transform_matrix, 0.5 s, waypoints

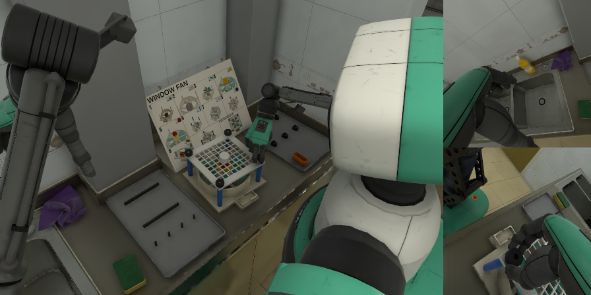R 337 -420 911, 0 0 -100, -10 100 0, 20, tips 14 29 124, 24 63 125, 6 64 125, -10 43 56, -22 42 51. L 424 173 1387, 0 0 -100, -100 0 0, 96, tips 15 12 123, 21 -106 124, 4 -106 125, -13 -107 122, -28 -104 102. Base. Camera 59 356 1719, 35 -64 -69, -87 -49 1
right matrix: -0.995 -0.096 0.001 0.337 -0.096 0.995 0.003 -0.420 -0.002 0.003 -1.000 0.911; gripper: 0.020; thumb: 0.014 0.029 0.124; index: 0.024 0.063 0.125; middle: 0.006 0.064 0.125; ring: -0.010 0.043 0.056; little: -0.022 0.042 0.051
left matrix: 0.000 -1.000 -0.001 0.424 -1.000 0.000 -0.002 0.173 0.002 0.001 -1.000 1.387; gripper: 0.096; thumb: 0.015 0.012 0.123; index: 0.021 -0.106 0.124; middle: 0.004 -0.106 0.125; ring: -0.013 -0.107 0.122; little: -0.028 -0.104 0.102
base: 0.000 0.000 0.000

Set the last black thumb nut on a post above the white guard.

right matrix: -0.616 0.788 0.000 0.337 0.788 0.616 0.001 -0.422 0.001 0.001 -1.000 0.911; gripper: 0.005; thumb: 0.016 0.042 0.120; index: 0.022 0.053 0.123; middle: 0.006 0.056 0.122
left matrix: 0.000 -1.000 0.000 0.424 -1.000 0.000 -0.002 0.172 0.002 0.000 -1.000 1.387
